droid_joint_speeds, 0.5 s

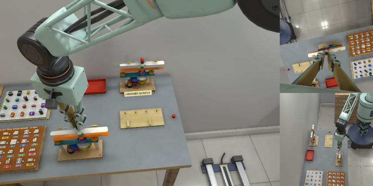R joints 57 50 75 0 55 -97, 533 -790 216, 0 0 -100, 64 -77 0, 13. Torso joints 155. Base. Camera 600 -331 879, -37 -51 -78, -81 58 1

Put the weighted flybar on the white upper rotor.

[0.00, 0.04, 0.01, 0.00, -0.04, 0.00, 0.85, 0.000, 0.000, 0.000, 0.000]
